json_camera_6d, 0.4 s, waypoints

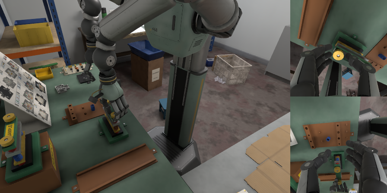R -227 -96 849, -1 81 58, 87 -28 40, 39, tips 0 -29 145, 23 28 147, 0 28 147, -23 28 147. L -126 67 699, 3 83 55, -80 -31 51, 35, tips 0 27 145, 23 -25 147, 0 -26 147, -23 -25 147. Base. Camera 600, 0 -81 -58
{"right": {"position": [-0.227, -0.096, 0.849], "rotation": [-0.487, -0.512, 0.707, 0.873, -0.276, 0.401], "gripper": 0.039, "thumb": [0.000, -0.029, 0.145], "index": [0.023, 0.028, 0.147], "middle": [0.000, 0.028, 0.147], "ring": [-0.023, 0.028, 0.147]}, "left": {"position": [-0.126, 0.067, 0.699], "rotation": [-0.593, 0.461, -0.660, -0.804, -0.308, 0.508], "gripper": 0.035, "thumb": [0.000, 0.027, 0.145], "index": [0.023, -0.025, 0.147], "middle": [0.000, -0.026, 0.147], "ring": [-0.023, -0.025, 0.147]}, "base": [0.000, 0.000, 0.000]}

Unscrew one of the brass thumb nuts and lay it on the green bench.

{"right": {"position": [-0.227, -0.096, 0.849], "rotation": [-0.486, -0.507, 0.712, 0.874, -0.277, 0.400], "gripper": 0.039, "thumb": [0.000, -0.029, 0.145], "index": [0.023, 0.027, 0.147], "middle": [0.000, 0.027, 0.147], "ring": [-0.023, 0.027, 0.147]}, "left": {"position": [-0.126, 0.068, 0.700], "rotation": [-1.000, -0.012, 0.019, 0.022, -0.543, 0.840], "gripper": 0.036, "thumb": [0.000, 0.027, 0.145], "index": [0.023, -0.025, 0.147], "middle": [0.000, -0.026, 0.147], "ring": [-0.023, -0.025, 0.147]}, "base": [-0.001, 0.000, 0.000]}
